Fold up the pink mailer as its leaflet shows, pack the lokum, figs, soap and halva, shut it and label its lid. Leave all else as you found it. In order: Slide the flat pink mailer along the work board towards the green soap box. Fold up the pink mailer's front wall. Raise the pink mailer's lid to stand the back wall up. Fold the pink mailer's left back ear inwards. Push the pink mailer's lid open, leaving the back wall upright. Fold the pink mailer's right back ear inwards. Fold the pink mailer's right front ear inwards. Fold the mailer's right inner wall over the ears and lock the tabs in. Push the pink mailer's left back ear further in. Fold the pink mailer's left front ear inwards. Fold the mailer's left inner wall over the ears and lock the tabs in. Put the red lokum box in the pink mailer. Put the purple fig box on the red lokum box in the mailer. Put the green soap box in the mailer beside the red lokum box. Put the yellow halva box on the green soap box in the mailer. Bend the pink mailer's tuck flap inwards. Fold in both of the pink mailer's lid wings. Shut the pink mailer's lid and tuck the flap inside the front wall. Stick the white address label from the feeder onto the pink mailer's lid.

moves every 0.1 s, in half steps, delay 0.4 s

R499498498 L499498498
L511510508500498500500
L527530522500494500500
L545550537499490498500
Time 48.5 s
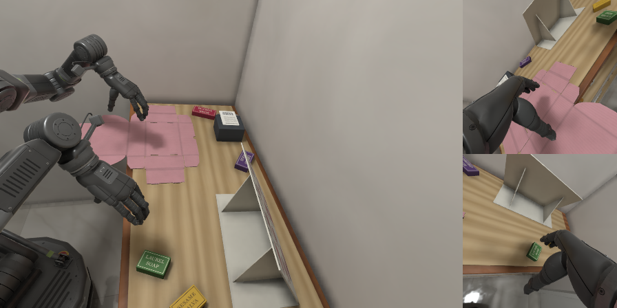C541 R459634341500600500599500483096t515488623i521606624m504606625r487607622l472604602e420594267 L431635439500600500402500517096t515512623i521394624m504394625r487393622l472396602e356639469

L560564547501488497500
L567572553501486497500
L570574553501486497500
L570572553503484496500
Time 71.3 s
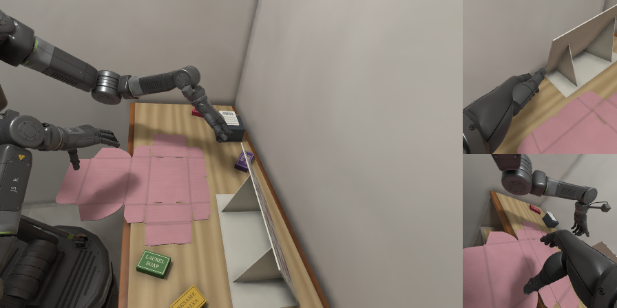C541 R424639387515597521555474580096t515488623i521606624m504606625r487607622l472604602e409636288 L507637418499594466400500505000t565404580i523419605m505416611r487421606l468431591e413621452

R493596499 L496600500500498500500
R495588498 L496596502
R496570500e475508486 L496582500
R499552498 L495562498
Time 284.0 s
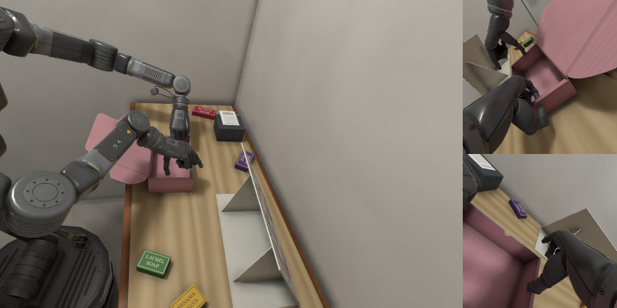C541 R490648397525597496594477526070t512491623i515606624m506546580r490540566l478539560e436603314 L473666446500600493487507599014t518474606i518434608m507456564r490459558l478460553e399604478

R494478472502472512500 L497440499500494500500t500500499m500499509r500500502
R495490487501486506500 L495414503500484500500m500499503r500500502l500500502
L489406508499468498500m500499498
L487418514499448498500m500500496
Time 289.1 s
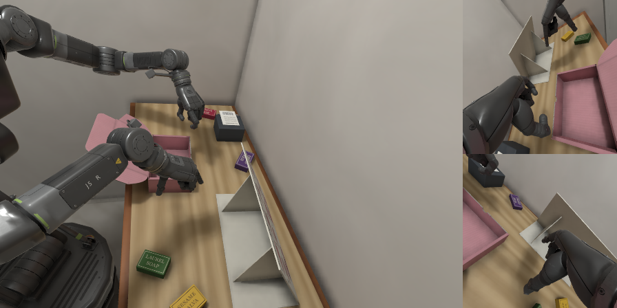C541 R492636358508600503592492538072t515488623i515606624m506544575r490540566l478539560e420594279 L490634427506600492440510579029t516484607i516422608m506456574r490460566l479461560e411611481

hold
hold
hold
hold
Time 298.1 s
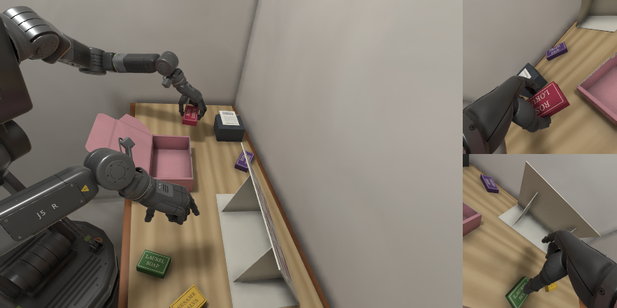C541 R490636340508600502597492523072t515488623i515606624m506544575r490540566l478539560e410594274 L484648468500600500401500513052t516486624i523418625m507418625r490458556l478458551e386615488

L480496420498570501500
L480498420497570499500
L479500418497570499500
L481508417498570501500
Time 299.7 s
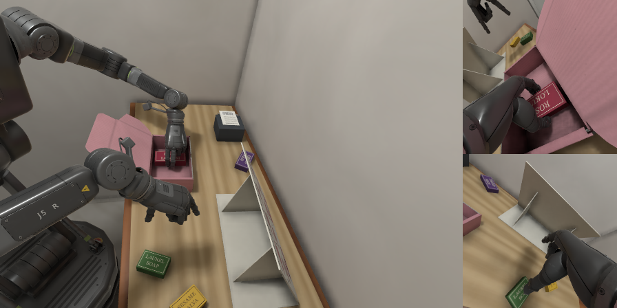C541 R490636340508600502597492523072t515488623i515606624m506544575r490540566l478539560e410594274 L473672427500600499482501598052t516486624i523418625m507418625r490458556l478458551e404614486

Lt500489499i500506500m500506499
Lt501500500i500501500m500501500
Lt500501500i500499500m500499500
Lt500501500i500498500m500498500
Lt500501500i500497500m500497500
Lt500502500i500497500m500497500
Lt499510500i500492500m500492500r500500503l500501503
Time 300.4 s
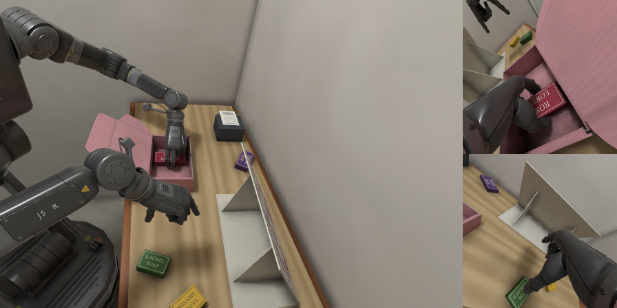C541 R490636340508600502597492523072t515488623i515606624m506544575r490540566l478539560e410594274 L473672427500600499482500598055t516488624i524418626m507418625r490458556l478458551e404614486

Lt499513500i500489500m500489500r500501504
Lt499510500i500492500m500492500r500503505l501502506
Lr500501506l500501503
Lt500501500l500500503
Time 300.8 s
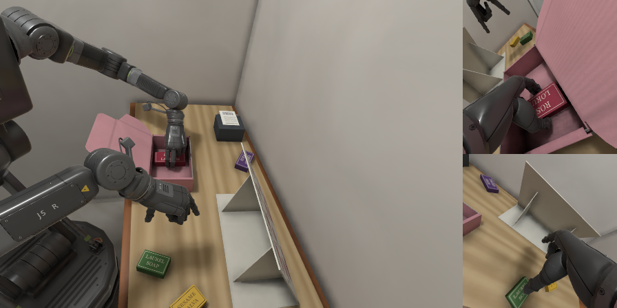C541 R490636340508600502597492523072t515488623i515606624m506544575r490540566l478539560e410594274 L473671427500600499482501598060t516490624i524414625m507415625r490458556l478458551e404614486

Lr500499503l500500502
L499480498r500500502
L499448498
L499412498r500500501l501500501
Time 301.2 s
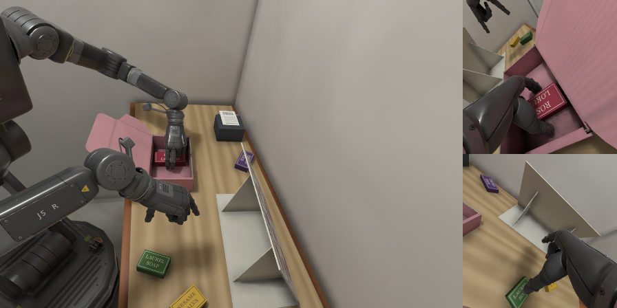C541 R490636340508600502597492523072t515488623i515606624m506544575r490540566l478539560e410594274 L473672427500600499482500598081t515501624i524405626m507406625r490460563l478460556e404614486

L499386498r500500501
L520390503502492499500
L557418508504478495500l500501501
L592456514508464493500
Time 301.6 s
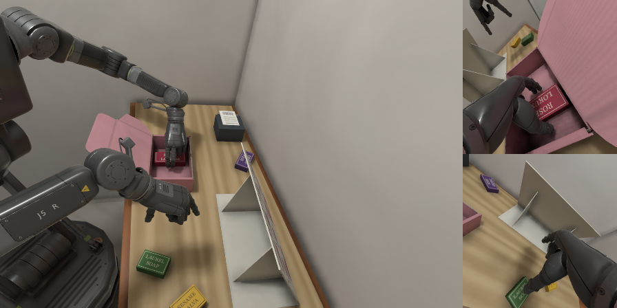C541 R490636340508600502597492523072t515488623i515606624m506544575r490540566l478539560e410594274 L473665427500600499482500598081t515501625i524405626m507406625r490460565l478460558e404610488

L613488521509456491500
L622508525508454489500
L623516522508454489500
L625516521509452488500
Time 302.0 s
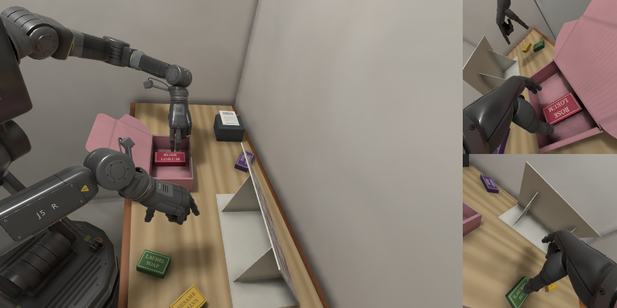C541 R490636340508600502597492523072t515488623i515606624m506544575r490540566l478539560e410594274 L481646428502600502472499596081t515501625i524405626m507406625r490460566l479461559e411601490

L624516520509452488500
L624516520509452488500
L624518520509452488500
L622522520511454487500
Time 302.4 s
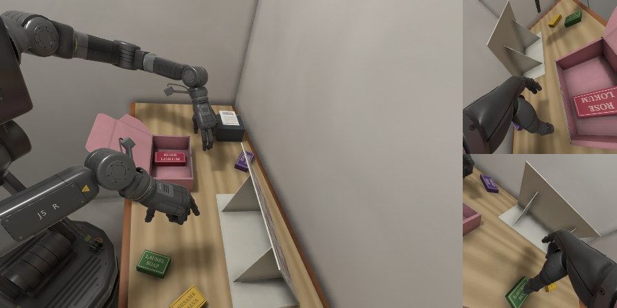C541 R490636340508600502597492523072t515488623i515606624m506544575r490540566l478539560e410594274 L506647434506599509442496581081t515501625i524405626m507406625r490460566l478461559e424606481

L615526520511456487500
L589532513508466489500
L551538507505480493500
L519534501504492495500
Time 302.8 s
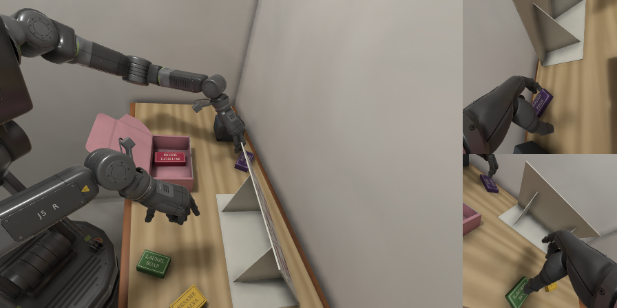C541 R490636340508600502597492523072t515488623i515606624m506544575r490540566l478539560e410594274 L536652439508598519416497553081t515501625i524405626m507406625r490460566l478461559e438611465

hold
hold
hold
hold
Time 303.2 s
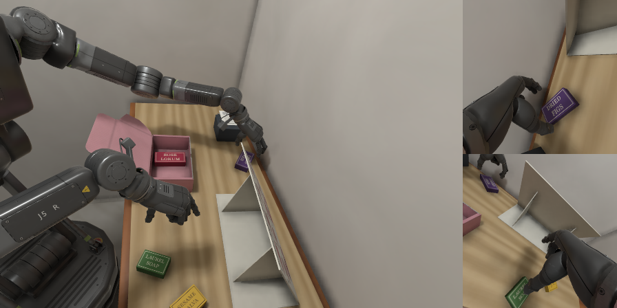C541 R491636340508600502597492523072t515488623i515606624m506544575r490540566l478539560e410594274 L549659441509597523408499538081t515501625i524405626m507406625r490460566l478461559e446611453

L494514497502496499500t500495500i500505500m500506500
L491530496502494499500t500489500i500510500m500511500
L491542496t500489500i500511500m500511500
L495544498499498498500t500495500i500501500m500502500
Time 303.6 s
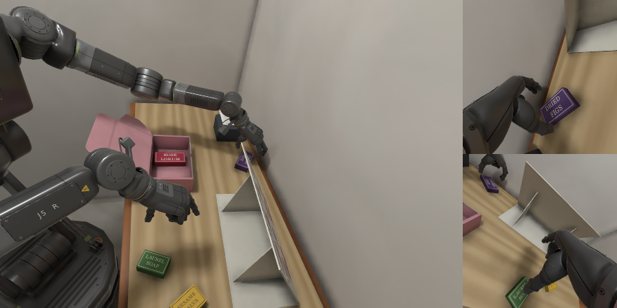C541 R490636340508600502597492523072t515488623i515606624m506544575r490540566l478539560e410594274 L549660441510597524408500538081t515501625i524405626m507406625r490460566l478461559e446611452

L495542498t500501500i500501500m500501500
L496532497t500501500m500501500
L499516498t500491500i500506500m500506500r500500498l501500499
Lt500499500i500501500m500502500r499500500l501500500
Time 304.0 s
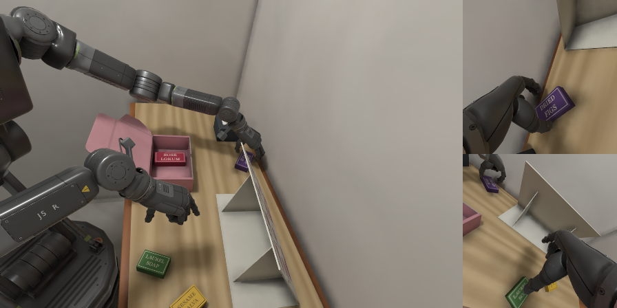C541 R490636340508600502597492523072t515488623i515606624m506544575r490540566l478539560e410594274 L548666441509596525407500536061t515491625i524415626m507416625r490460566l478461559e445614451

Lt500497500i500502500m500502500r499500500
Lt500501500m500498500r500500501l500500501
Li500502500
Lt500496500i500505500m500505500
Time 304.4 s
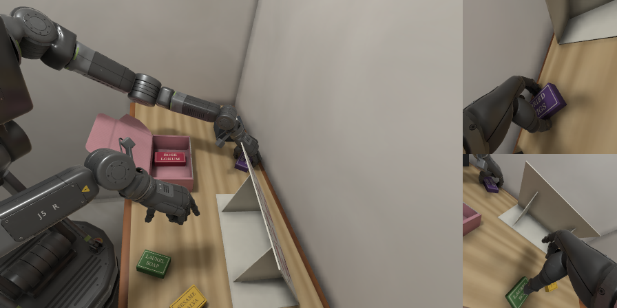C541 R490636340508600502597492523072t515488623i515606624m506544575r490540566l478539560e410594274 L548672441510596524406501535057t515489625i524416626m507418625r490460565l479461559e445616449

Lm500505500
Lm500505500
L496498500t500501500m499500500
Li500505500
hold
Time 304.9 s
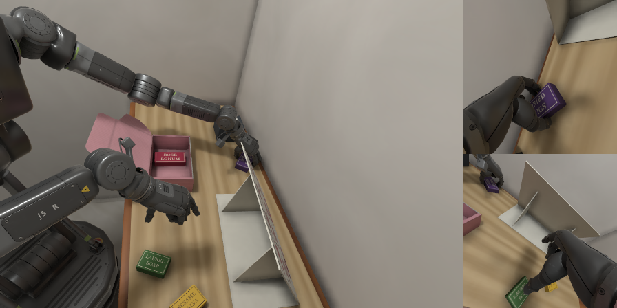C541 R490636340508600502597492523072t515488623i515606624m506544575r490540566l478539560e410594274 L548672441510596524406501535054t515488625i523417626m507420626r490460566l479461560e445616449

hold
Li500505500
hold
hold
Li500505500
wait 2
Lt500496499i500502499m500503499
Lt501488499i500506499m500507499r500500498l500499498
Lt501480497i499510498m500510497r500500497l501500497
Lt501479497i499512499m500511498
Lt501479496i499513498m500513497r500500497l501499497
L497486499r500500497l501500497
L497464499
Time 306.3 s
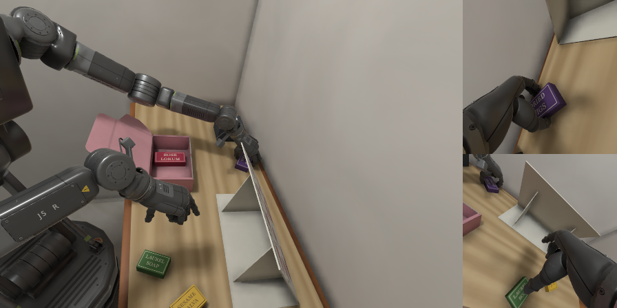C541 R490636340508600502597492523072t515488623i515606624m506544575r490540566l478539560e410594274 L548672441510597524406501535050t515486624i523420625m506421625r490460565l479461558e445616449

L499446498t501478496r500500497l500500498
L499444498
L498458496i499511499r500499497l500500498
hold
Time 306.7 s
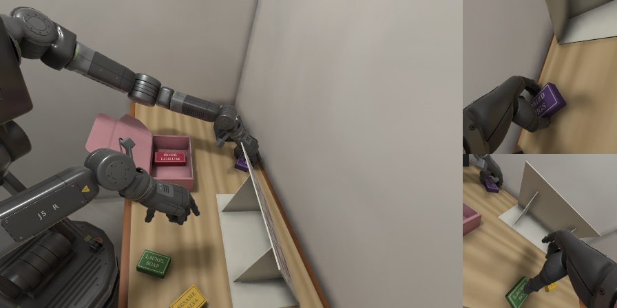C541 R491636340508600502597492523072t515488623i515606624m506544575r490540566l478539560e410594274 L548670441510596524406500535049t515486624i523422625m506422625r490460561l479461555e445615450

Lr500499498l500499498
hold
hold
L497460499r499499499l500499499
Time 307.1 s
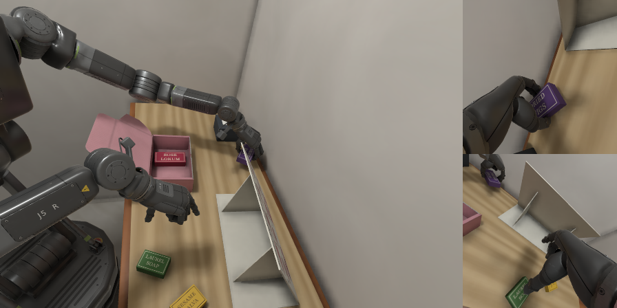C541 R490636340508600502597492523072t515488623i515606624m506544575r490540566l478539560e410594274 L548663441510596525406500535049t515486624i523422625m506422625r490459558l479460553e445613452

L493424499
L472398495500508500500
L444404489500520500500r500498499
L407432484500536500500
L379468479501546502500
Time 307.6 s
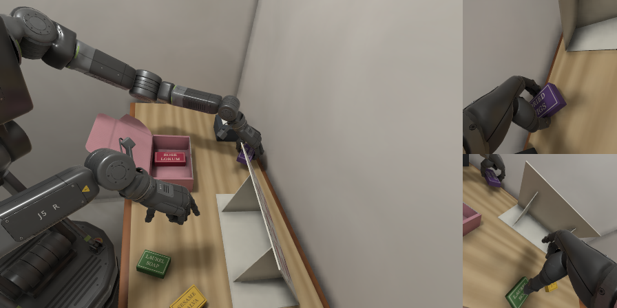C541 R491636340508600502597492523072t515488623i515606624m506544575r490540566l478539560e410594274 L548656441510596525406501535049t515486624i523422625m506422625r490458557l478459551e445612454

L364492475499552503500
L367498476499552503500
L377498478499548503500
L388498478499542503500e436424571
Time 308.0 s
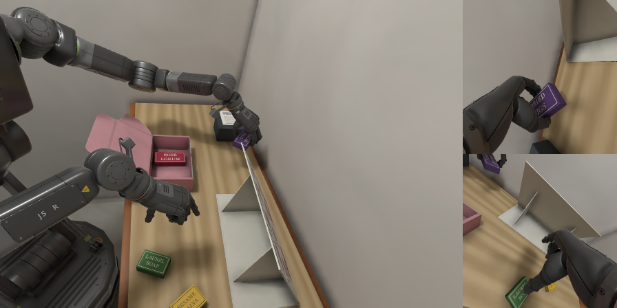C541 R490636340508600502597492523072t515488623i515606624m506544575r490540566l478539560e410594274 L535642439515596523414501551049t515486624i523422625m506422625r490457556l478459551e434609470

L397498478499540503500e444424557
L405498479499538503500e446472534
L408498481499536503500e441522516
L403504484498536501500
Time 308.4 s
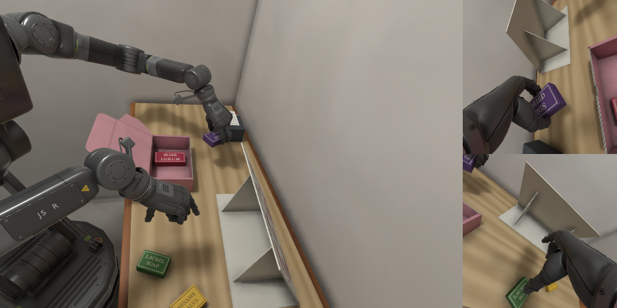C541 R490636340508600502597492523072t515488623i515606624m506544575r490540566l478539560e410594274 L507642434522596516439500580049t515486624i523422625m506422625r490457556l478459551e418599487

L393512483498540501500
L400532483501538502500
L430560488501526502500
L462582493501514502500
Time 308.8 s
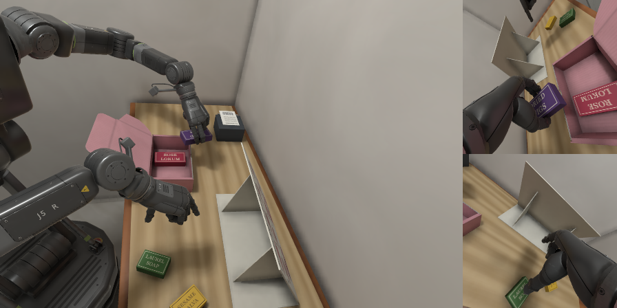C541 R490636340508600502597492523072t515488623i515606624m506544575r490540566l478539560e410594274 L490642430524596511459500591049t515486624i523422625m506422625r490457556l478459551e406599492

L486586499
L497572499
L499548498
L498524496
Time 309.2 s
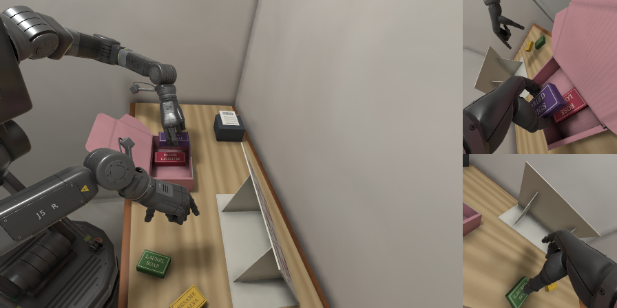C541 R490636340508600502597492523072t515488623i515606624m506544575r490540566l478539560e410594274 L473651427526596505481500598049t515486624i523422625m506422625r490457556l478459551e395607492

hold
hold
hold
hold
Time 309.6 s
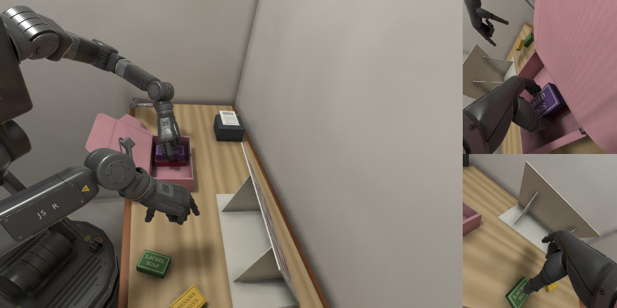C541 R490636340508600502597492523072t515488623i515606624m506544575r490540566l478539560e410594274 L472665427525597505482500598049t515486624i523422625m506422625r490457556l478459551e394610490

hold
Ri501500500m500500503
Ri504500500m499503519
Ri506500500m499523541
Ri507501500m500547544
Rm501558530
Rm501535511
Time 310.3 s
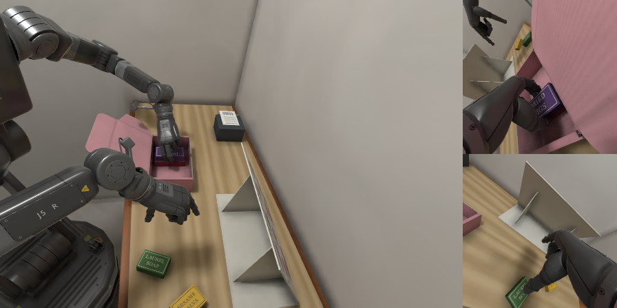C541 R490636340508600502597492523072t515488623i517605624m506543580r490540566l478539560e410594274 L472665427525597505482500598049t515486624i523422625m506422625r490457556l478459551e394610490

Rm501521501
hold
R499500498500498500500t500502501i500494502m500497500 Lt500482498i500509499m500509498
R495508491500486500500t500507501i500490501m500491500 Lt500493500i500503500m500504500
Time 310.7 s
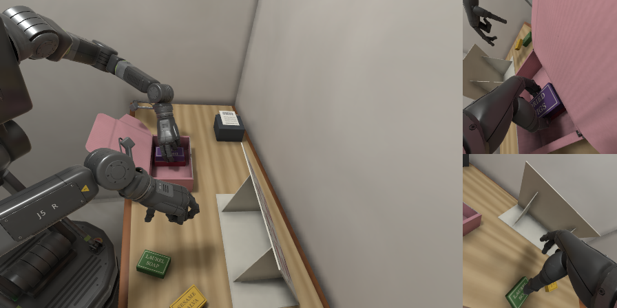C541 R490636340508600502597492523096t515488623i523606624m506598625r490540566l478539560e410594274 L472665427525597505482500598049t515486624i523422625m506422625r490457556l478459551e394610490

R490520485498470501500t500511501i500491501m500489500 L500494500t500501500i500499500m500499500
R486534478497454504500i500495500m500495500 L499466498t500501500m500499500
R484540475497444504500t500504501i500495500m500497500 L499432498t500501500i500498500m500498500
R485544472497440504500 L499400494498498501500t500502500i500498500m500498500
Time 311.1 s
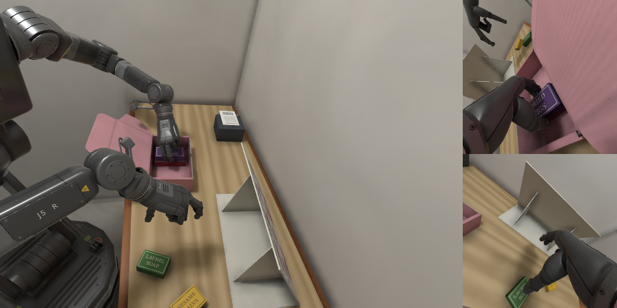C541 R490636340508600502597492524096t515488623i523603625m506601625r490540566l478539560e409594273 L472665427525597505482500598050t515487624i524422625m506422625r490457556l478459551e394610490

R485544472497438504500t499499499 L501382488494494501500t500504500i500495500m500494500r500501501l500500501
R485544472497438504500t499502499 L508392464480480504500t500506500i500493500m500492500r500502503l500501504
R483542473496438502500 L516412437465464510500t500504500r500504505l501503504
R484544475498438501500t500503499 L520436419455456513500r500502506l501502505
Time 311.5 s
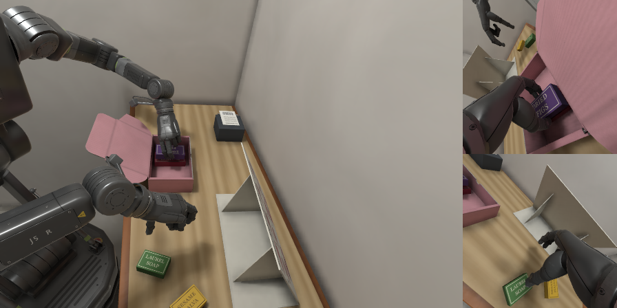C541 R487645335505600502580495560080t516498625i523593625m506593625r490540566l478539560e406596269 L472653427525597505481500598054t515489625i524419625m506420626r490457556l478459551e395606492

R484542475499438503500t500503500i500498500m500497500l500500499 L521448412451452510500r500501504l500500503
R486536478497448504500t500501500i501500500m500499500l501500500 L520456410449450511500r500501503l500500503
R490524485498460501500i500501500 L518458411449450511500r500500502l500500503
R493512490498478501500i500501500m500501500 L516458412451450510500r500500502
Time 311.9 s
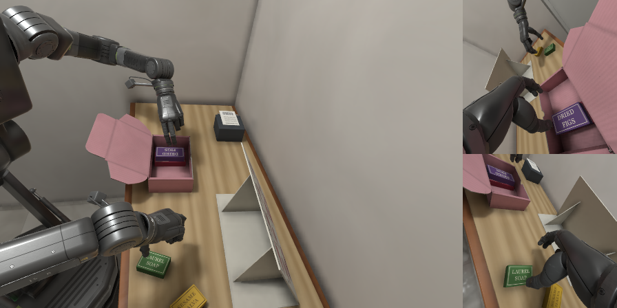C541 R484654329502600501547498588077t515500624i523592625m506593625r490540566l478539560e405600271 L475635415520597489460519590066t515494625i524413625m506412626r490460561l479461555e399606491

R495504496m500501500 L516458412451450510500r500500502
L513462423457458509500r500500502
L510472442469470505500
L504484469483482502500
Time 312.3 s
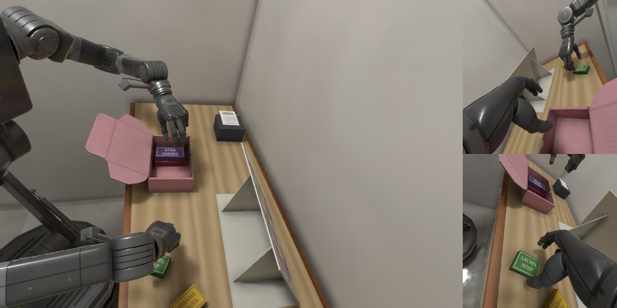C541 R482660327500600501520499598075t515502624i524592625m506591625r490540566l479539560e408603277 L479626397521591463431540560067t515494624i524413625m506412626r490460564l478461559e403617484

L501494488
hold
L497498499
hold
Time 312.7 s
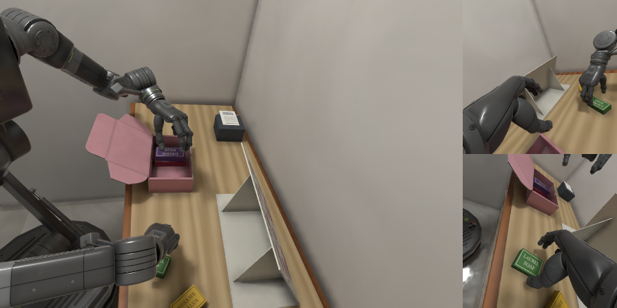C541 R482660326500600500520500598076t515501624i524592625m506592625r490540566l479539560e408603277 L482620384526582449418547533067t515494624i524413625m506412626r490460566l478461559e406633468

hold
hold
R499498498
hold
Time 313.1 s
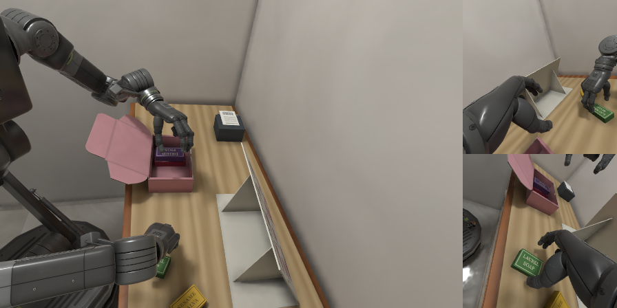C541 R482660326500600500520500598076t515501624i524592625m506592625r490540566l479539560e408602277 L482620384527581449417547531067t515494624i524413625m506412626r490460566l478461559e406633467

R499498498
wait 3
R497514499t500506500i500494500m500495500
R496530497499502498500t500511500i500489500m500489500
R495542498t500504500i500498500m500498500
R496544497t501511500i500495500m500495500r500501498l500500498
R497542499t500503500i500496500m500497500r500501500l499500500
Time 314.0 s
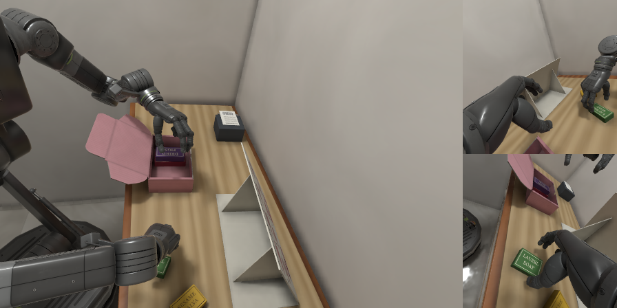C541 R482661326500600500520500598074t515502624i524591625m506591625r490540566l479539560e408603278 L482620384527581449417547531067t515494624i524413625m506412626r490460566l478461559e406633468

R499532498t500504500i500497500m500497500l499500500
R497516499t500511499i500493500m500493499r500500499l500500499
R497504499t500501500i500499500m500499500r500499501l501500500
Rt500507500i500496500m500496500r500500499l501500499
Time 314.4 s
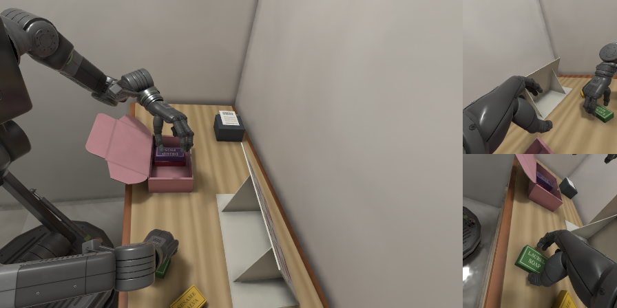C541 R482669326500600500521500598058t515512624i524585625m506585625r490540565l479539559e408607280 L482620384527581449417547531067t515494624i524413625m506412626r490460566l478461559e406633468

Rt500496500i500501500m500500501r500500501l501500501
Rt500496500l500500501
Rt500503500i500498500m500498500
R499498498500502500500t501514498i500493499m500494498r500500498l500501498
